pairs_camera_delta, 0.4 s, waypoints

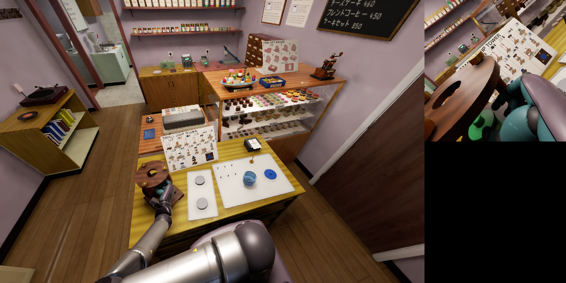R -303 240 815, -73 -24 64, 64 -56 53, 15, tips 15 26 124, 15 68 126, 7 44 74, -10 40 66, -22 39 59. Base. Camera 978, 0 -72 -70

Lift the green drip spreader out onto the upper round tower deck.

position x=-26 y=-14 z=+16 rotation rx=+0.0 ry=+0.0 rz=-0.1 grip=+1 thumb thumb_x=+0 thumb_y=-1 thumb_z=+0 index index_x=+0 index_y=-1 index_z=+0 middle middle_x=+0 middle_y=+0 middle_z=+0 ring ring_x=+0 ring_y=+0 ring_z=+0 little little_x=+1 little_y=+0 little_z=-1 | base forward=+0 left=+0 turn_left=+0.0
